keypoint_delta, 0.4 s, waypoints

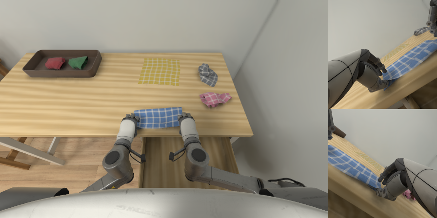R 87 613 327, -3 82 57, -5 -58 82, 20, tips 16 32 134, 25 68 135, 7 69 136, -11 69 131. L -136 610 319, 3 82 58, -5 58 -81, 20, tips 16 -32 134, 25 -68 136, 6 -68 135, -12 -69 131. Base. Head 0 56. Camera 1461, 0 83 56, 100 0 0

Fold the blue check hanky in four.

R498487507503523410503554414t500500500i500500500m500501500r500500500 L502487508497525400498553422t500499500i500500500m500500500r500500500 B500500500
